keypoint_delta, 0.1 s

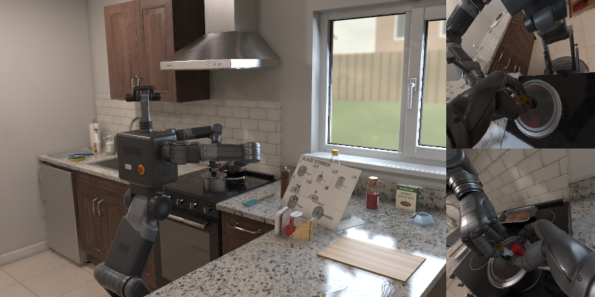R -18 593 2422, -71 47 53, 60 0 80, 35, tips 15 22 124, 24 72 126, 7 72 125, -10 40 66, -21 39 60. L -73 581 2455, 0 100 0, 10 0 100, 18, tips 15 -30 124, 24 -63 125, 6 -62 125, -10 -43 56, -22 -42 51. Base. Camera 744, 0 19 98, 100 3 0

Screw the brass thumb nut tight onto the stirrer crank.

R500500500503500503497500496t500500500i500500500m500500500r500500500l500500499 L500500500498499485501499515t500486496i499508498m500507498r500500500l500500500 B500500500
